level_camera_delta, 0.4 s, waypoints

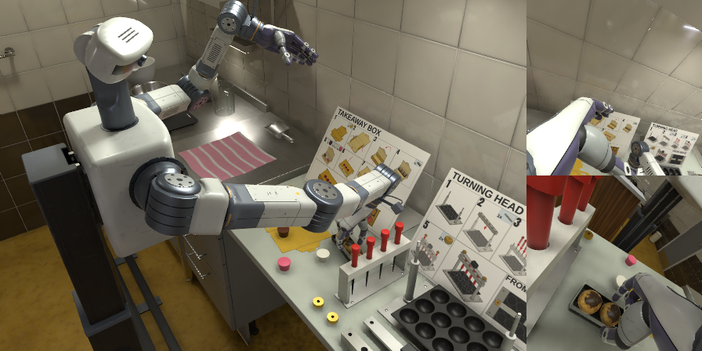R 206 915 983, 0 100 -1, -95 0 -32, 31, tips 15 15 124, 15 77 125, 6 44 63, -10 42 56, -22 42 51. L 82 420 1205, 56 55 -62, -67 -15 -73, 96, tips 15 12 123, 21 -106 124, 4 -106 125, -13 -107 122, -28 -104 102. Base. Camera 953, -3 55 83, 100 6 0

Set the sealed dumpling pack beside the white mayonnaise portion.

R501500499500500500499t500499500i500501500m500500500r500499500l500500500 L500500499 B500500500
